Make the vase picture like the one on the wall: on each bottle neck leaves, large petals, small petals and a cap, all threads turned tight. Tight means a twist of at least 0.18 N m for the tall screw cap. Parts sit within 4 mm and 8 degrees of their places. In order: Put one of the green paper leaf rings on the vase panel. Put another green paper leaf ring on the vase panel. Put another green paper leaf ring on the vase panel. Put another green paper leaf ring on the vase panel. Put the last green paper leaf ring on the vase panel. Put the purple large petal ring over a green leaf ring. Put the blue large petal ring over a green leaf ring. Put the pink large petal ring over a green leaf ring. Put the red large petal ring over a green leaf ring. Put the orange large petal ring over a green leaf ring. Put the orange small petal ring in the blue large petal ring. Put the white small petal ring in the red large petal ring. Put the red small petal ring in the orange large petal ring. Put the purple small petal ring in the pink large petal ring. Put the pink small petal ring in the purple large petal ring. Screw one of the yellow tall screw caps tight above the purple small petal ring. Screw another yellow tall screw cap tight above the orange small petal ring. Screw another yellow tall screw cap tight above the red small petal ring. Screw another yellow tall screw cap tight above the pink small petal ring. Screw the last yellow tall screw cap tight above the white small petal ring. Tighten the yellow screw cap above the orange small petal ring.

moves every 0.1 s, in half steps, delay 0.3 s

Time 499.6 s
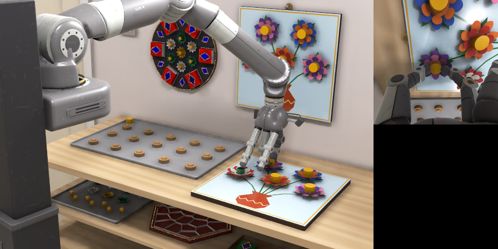C519 R570670662499600498438498422024t500475675i530626656m500522677r470625657e491545647

R498502499500524500500
R498502499500520500500
R498502499500514500500
R498502499499510502500
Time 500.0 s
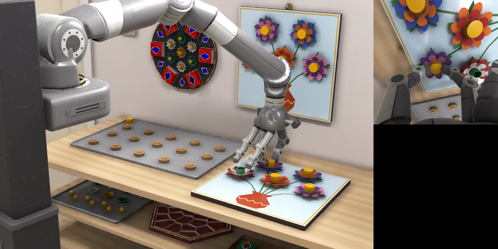C519 R570670662498600499420498440024t500475675i530626656m500522677r470625657e490547648

R498502499499510502500
R500500500501496498500
hold
R500500500500498500500
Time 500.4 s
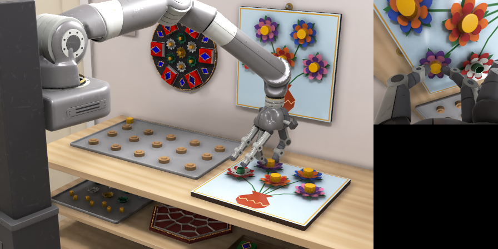C519 R570670662498600499414497450024t500475675i530626656m500522677r470625657e489548649

hold
hold
R500500500499512502500
R500502500499524502500
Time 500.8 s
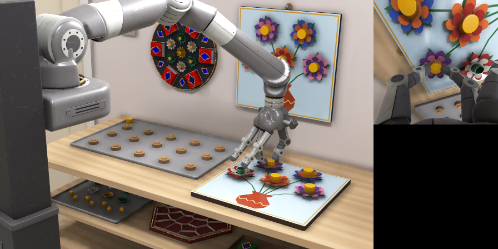C519 R570670662498600499415498448024t500475675i530626656m500522677r470625657e489547649

R500502500499526502500
R500502500500526500500
R501504498500528500500
R500502500500526500500
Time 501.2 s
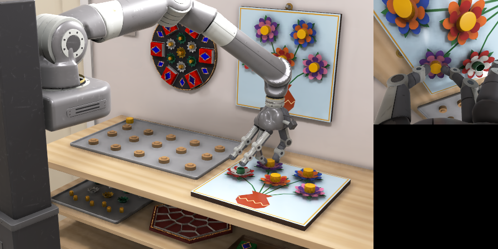C519 R570671662497600499411497455024t500475675i530626656m500522677r470625657e489548649

R501502496500516500500
R500502494
hold
hold
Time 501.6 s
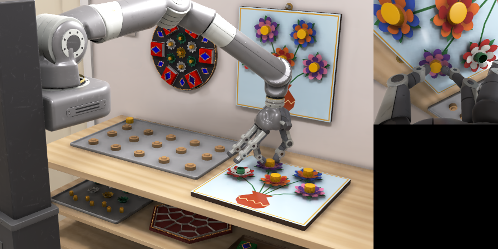C519 R569671663497600500404497473023t500476675i530626656m500522677r470625657e489549650

Rt500512496m500481493r500502498
Rt500499500m500499500r500501500
Rt500498500m500501500
Rt500498500m500502500
Rt500497500m500503500r500498502
Rt500496500m500503500
